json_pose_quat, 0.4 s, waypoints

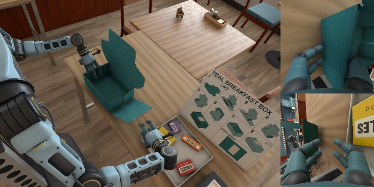R 473 -327 68, 24 83 -51, 2 -53 -85, 30, tips 19 -23 131, 19 23 131, -19 23 130, -19 -23 131. L 462 112 30, 11 -60 -79, 2 -79 61, 25, tips 19 23 130, 19 -18 131, -19 -18 131, -19 25 130. Base. Camera 122 -582 899, 44 41 -80, 78 -61 11
{"right": {"position": [0.473, -0.327, 0.068], "rotation": [0.482, -0.868, 0.050, -0.110], "gripper": 0.030, "thumb": [0.019, -0.023, 0.131], "index": [0.019, 0.023, 0.131], "middle": [-0.019, 0.023, 0.130], "ring": [-0.019, -0.023, 0.131]}, "left": {"position": [0.462, 0.112, 0.030], "rotation": [0.321, 0.945, 0.028, 0.047], "gripper": 0.025, "thumb": [0.019, 0.023, 0.130], "index": [0.019, -0.018, 0.131], "middle": [-0.019, -0.018, 0.131], "ring": [-0.019, 0.025, 0.130]}, "base": [0.000, 0.000, 0.000]}

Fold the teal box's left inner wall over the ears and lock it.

{"right": {"position": [0.473, -0.326, 0.068], "gripper": 0.031, "index": [0.019, 0.024, 0.131], "middle": [-0.019, 0.024, 0.130]}, "left": {"position": [0.462, 0.112, 0.034], "rotation": [0.322, 0.945, 0.028, 0.048], "thumb": [0.019, 0.023, 0.129], "middle": [-0.019, -0.017, 0.131], "ring": [-0.019, 0.023, 0.130]}}
